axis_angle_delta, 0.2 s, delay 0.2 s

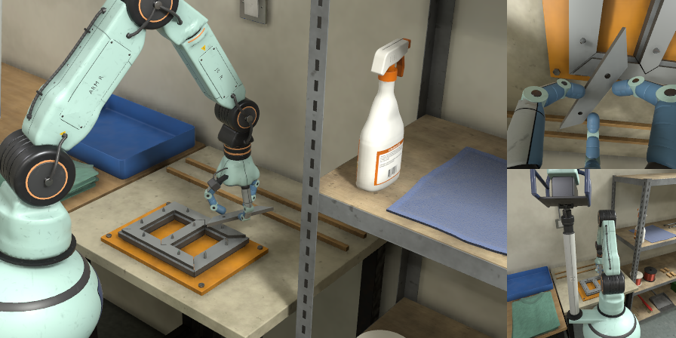R 417 47 77, 1 -1 -100, 0 100 -1, 44, tips 0 -18 138, 29 20 135, -30 20 135. Base. Camera -284 -1432 1059, 39 79 -47, 90 -44 1

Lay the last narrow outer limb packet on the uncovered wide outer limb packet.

position: -6.8 -4.9 -0.4; rotation: -0.07 0.03 1.00 19.9; gripper: 2.9; thumb: 0.0 0.8 -0.4; index: 0.0 -0.5 -0.1; middle: 0.0 -0.5 -0.1
